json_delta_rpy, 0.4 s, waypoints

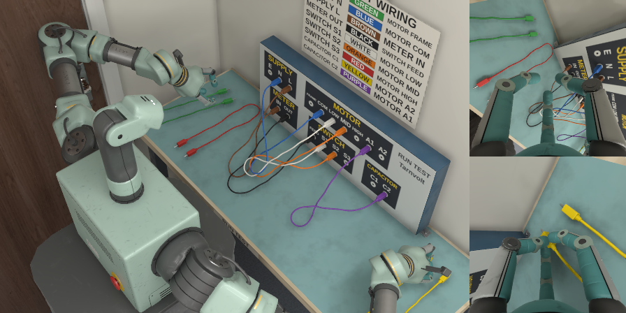R 621 -362 37, 77 2 -64, -64 -1 -77, 3, tips 0 -6 140, 11 2 143, -11 2 143. L 486 366 200, 64 6 -76, 76 7 65, 30, tips 0 23 147, 20 -11 146, -20 -11 147. Base. Camera -261 -752 1411, 40 54 -75, 78 -62 -3

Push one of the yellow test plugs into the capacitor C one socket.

{"right": {"position": {"x": -70.5, "y": 45.6, "z": 86.6}, "rotation": {"roll": -0.3, "pitch": -0.1, "yaw": -0.8}, "grip": 0.16, "thumb": {"thumb_x": 0.0, "thumb_y": 14.9, "thumb_z": -10.1}, "index": {"index_x": -33.0, "index_y": -12.0, "index_z": -28.0}, "middle": {"middle_x": 34.0, "middle_y": -12.0, "middle_z": -28.0}}, "left": {"position": {"x": -0.4, "y": -0.1, "z": 0.3}, "rotation": {"roll": 0.0, "pitch": -0.2, "yaw": 0.0}, "grip": 0.20, "thumb": {"thumb_x": 0.0, "thumb_y": -0.4, "thumb_z": -0.7}, "index": {"index_x": -0.7, "index_y": 0.5, "index_z": -0.6}, "middle": {"middle_x": 0.3, "middle_y": 0.8, "middle_z": -0.8}}, "base": {"forward": 0.1, "left": -0.3, "turn_left": 0.0}}
